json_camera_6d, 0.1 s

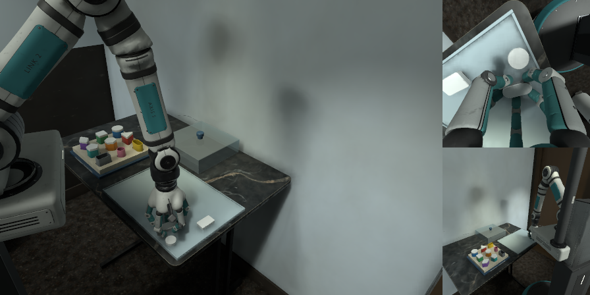R -158 234 924, -4 86 52, -79 -34 51, 36, tips 0 -23 146, 29 -10 146, 18 26 147, -14 20 147, -32 -10 147. Base. Camera 1455, 4 -86 -51
{"arm": {"position": [-0.158, 0.234, 0.924], "rotation": [-0.610, 0.391, -0.690, -0.792, -0.341, 0.507], "gripper": 0.036, "thumb": [0.000, -0.023, 0.146], "index": [0.029, -0.010, 0.146], "middle": [0.018, 0.026, 0.147], "ring": [-0.014, 0.020, 0.147], "little": [-0.032, -0.010, 0.147]}, "base": [0.000, 0.000, 0.000]}

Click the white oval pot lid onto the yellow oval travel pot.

{"arm": {"position": [-0.158, 0.234, 0.924], "rotation": [-0.610, 0.391, -0.690, -0.792, -0.341, 0.507], "gripper": 0.031, "thumb": [0.000, -0.018, 0.146], "index": [0.030, -0.009, 0.147], "middle": [0.018, 0.026, 0.147], "ring": [-0.011, 0.016, 0.147], "little": [-0.032, -0.010, 0.147]}, "base": [0.000, 0.000, 0.000]}
